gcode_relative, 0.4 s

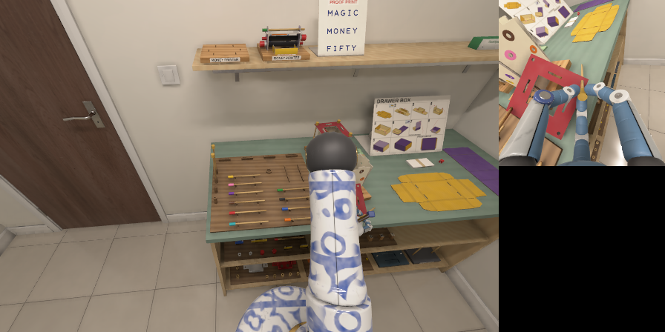R 462 -279 875, 54 -74 -41, -70 -12 -71, 10, tips 0 -12 146, 12 6 146, -12 6 146. Base. Head -2 43. Camera 22 149 1563, 73 -2 -68, -3 -100 0

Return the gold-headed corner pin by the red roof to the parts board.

G91 G1 X-3.4 Y9.0 Z11.0 A3.7 B0.8 C-3.1 S0.0
